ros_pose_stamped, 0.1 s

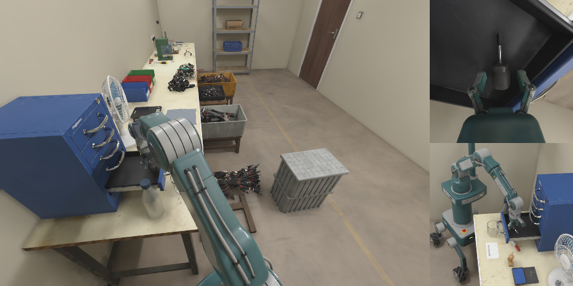R 625 31 123, 0 0 -100, -1 -100 0, 53. Camera 12 106 713, 63 -44 -64, -57 -82 0
pose: {position: {x: 0.6248, y: 0.0310, z: 0.1234}, orientation: {x: -1.000, y: 0.004, z: -0.002, w: 0.001}}
gripper: {position: 0.0526}

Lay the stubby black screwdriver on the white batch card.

pose: {position: {x: 0.6244, y: 0.0315, z: 0.1127}, orientation: {x: -1.000, y: 0.004, z: -0.003, w: 0.001}}
